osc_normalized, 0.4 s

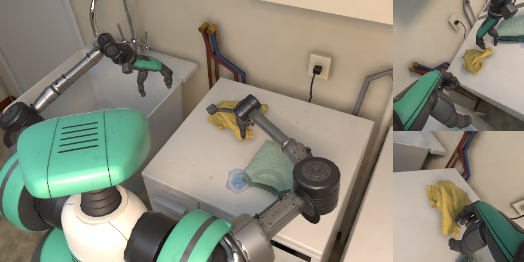R 619 -31 904, 1 1 -100, 93 37 2, 40, tips 15 19 125, 21 74 126, 4 74 125, -12 75 122, -28 77 109. L 552 251 1035, 0 -1 -100, -81 58 0, 72, tips 15 -3 124, 21 -91 125, 4 -91 125, -12 -92 121, -28 -93 108. Base. Camera -197 -417 1831, 57 40 -71, 50 -86 -9

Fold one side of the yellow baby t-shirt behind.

[0.000, -0.001, -0.016, 0.000, 0.000, 0.000, 0.18, 0.000, 0.000, 0.000, 0.000, 0.000, 0.000, 0.000, 0.000, 0.000, 0.000, 0.000, 0.000, 0.000, 0.000, 0.000, 0.000, 0.000, 0.000, 0.000, 0.000, 0.000, -0.51, 0.000, 0.000, 0.000, 0.000, 0.000, 0.000, 0.000, 0.000, 0.000, 0.000, 0.000, 0.000, 0.000, 0.000, 0.000, 0.000, 0.000, 0.000]
